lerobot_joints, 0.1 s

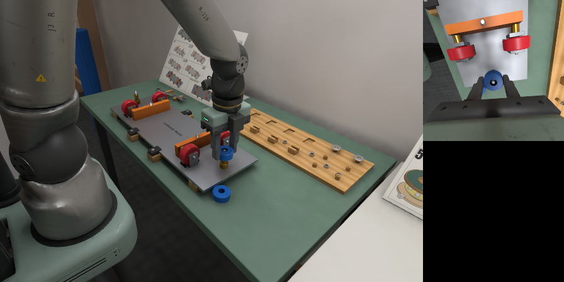R joints 61 13 52 132 -16 41 -85, 382 -78 51, 0 0 -100, 100 -5 0, 43. Torso joints 476. Base. Camera 27 -465 423, 53 65 -55, 78 -62 1
{"j1.pos": 60.5, "j2.pos": 13.2, "j3.pos": 51.7, "j4.pos": 132.0, "j5.pos": -15.7, "j6.pos": 40.9, "j7.pos": -84.7, "grip.pos": 39, "t1.pos": 476.1, "forward.pos": 0.0, "left.pos": 0.0, "turn_left.pos": 0.0}

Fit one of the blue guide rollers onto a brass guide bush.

{"j1.pos": 58.9, "j2.pos": 14.9, "j3.pos": 50.3, "j4.pos": 132.7, "j5.pos": -18.0, "j6.pos": 39.3, "j7.pos": -82.5, "grip.pos": 31, "t1.pos": 476.1, "forward.pos": 0.0, "left.pos": 0.0, "turn_left.pos": 0.0}
